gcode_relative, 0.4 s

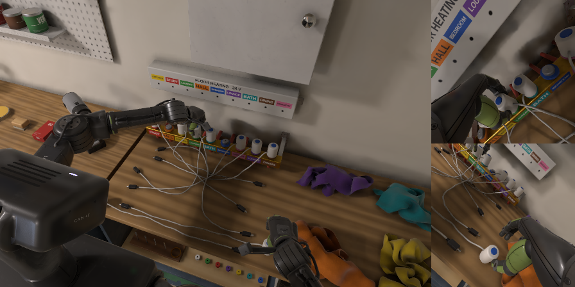R 357 -337 82, 15 4 -99, 97 21 16, 52, tips 16 13 124, 24 80 125, 6 80 126, -10 40 66, -22 39 59. L 676 31 121, 13 10 -99, -98 14 -12, 27, tips 14 -26 124, 24 -69 125, 6 -67 124, -10 -43 56, -22 -42 51. Base. Camera -59 -299 875, 66 22 -72, 33 -94 1

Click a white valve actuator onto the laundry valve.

T1 G91 G1 X2.1 Y0.0 Z-0.8 A0.0 B0.0 C0.0 S51.4
T2 G91 G1 X1.5 Y0.3 Z11.9 A0.0 B0.0 C0.0 S12.3
